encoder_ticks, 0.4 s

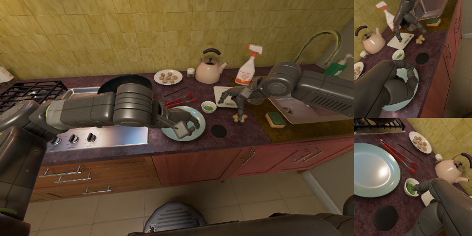R joints 104 73 -102 119 76 -57 32, 441 -280 173, -2 -1 -100, 94 34 -2, 96, tips 15 -12 123, 24 106 124, 6 106 125, -10 40 66, -21 39 59. L joints 81 25 -72 130 64 -78 62, 301 -56 202, -11 -14 -98, -71 71 -2, 0, tips 33 -78 95, 29 -110 121, 6 -40 64, -10 -38 59, -22 -38 54. Torso joints 379. Base. Head -6 48. Camera 70 -10 560, 66 -7 -75, -10 -99 0
3230,2873,886,3400,2914,1399,2407,96,15,-12,123,24,106,124,6,106,125,-10,40,66,-21,39,59,2966,2330,1224,3531,2778,1160,2753,0,33,-78,95,29,-110,121,6,-40,64,-10,-38,59,-22,-38,54,379,0,0,2048,1980,2594

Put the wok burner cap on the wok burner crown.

3151,2841,790,3373,2777,1525,2480,96,15,-12,123,24,106,124,6,107,125,-10,40,66,-21,40,60,2859,2253,1134,3440,2641,1278,2693,0,33,-78,95,29,-109,122,6,-40,64,-10,-37,59,-22,-37,54,377,0,0,2048,1980,2594
